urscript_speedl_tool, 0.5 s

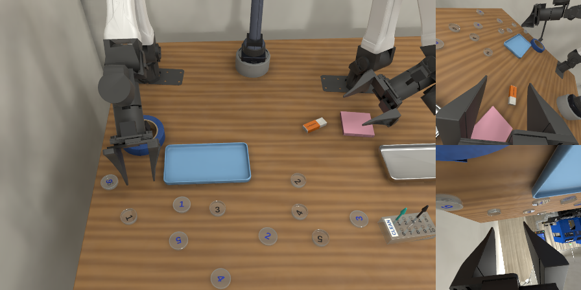R -165 645 422, 15 60 -79, 98 0 19, 53. L 316 586 572, -86 42 -31, -45 -31 84, 75. Camera 702, 0 78 62, 100 0 0

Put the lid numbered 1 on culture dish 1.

speedl(in_tool([-0.020, 0.147, 0.094, -0.05, 0.24, -0.06]), a=5) # right
rq_move(74) # right
speedl(in_tool([0.000, 0.000, 0.000, 0.00, 0.00, 0.00]), a=5) # left
rq_move(0) # left
